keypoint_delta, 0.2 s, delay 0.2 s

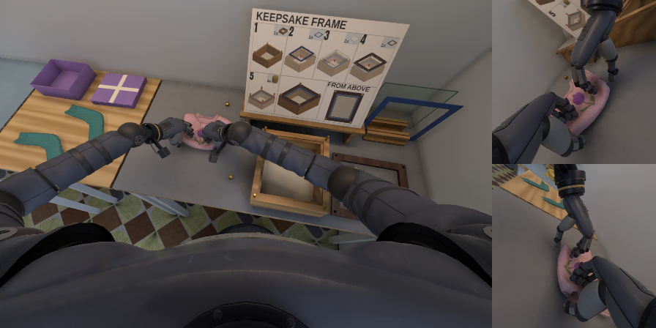R -126 662 381, -11 99 9, -78 -14 61, 36, tips 15 21 124, 21 72 125, 4 72 125, -13 73 122, -28 75 109. L -237 662 400, 9 99 11, -62 14 -78, 37, tips 15 -21 125, 21 -72 125, 4 -73 125, -13 -73 122, -28 -74 109. Base. Head 0 66. Camera 1467, 0 91 41, 100 0 0

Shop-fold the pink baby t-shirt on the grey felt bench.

R500498500496500503503501498t500500500i500500500m500501500r500500500l500500500 L500498500t500500500i500500500m500500500r500500500l500500500 B500500500 E501500
